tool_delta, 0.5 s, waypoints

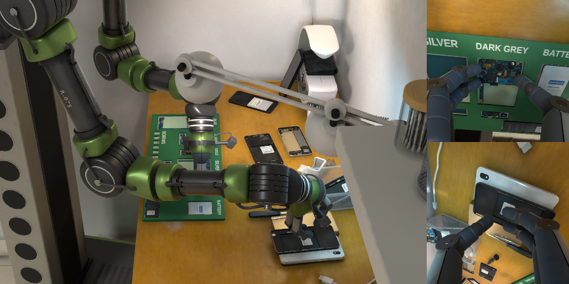R 218 980 1049, 23 94 25, -83 32 -46, 12, tips 0 -15 145, 12 14 147, -12 14 146. L -25 1032 1267, 0 100 2, 2 2 -100, 47, tips 0 32 145, 12 -31 147, -12 -31 147. Base. Camera 1054, 0 58 81, 100 0 0

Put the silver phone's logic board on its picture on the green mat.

R500500500500500500499t500500500i500500500m500500500 L500499471500500500503t500502500i500499500m500499500
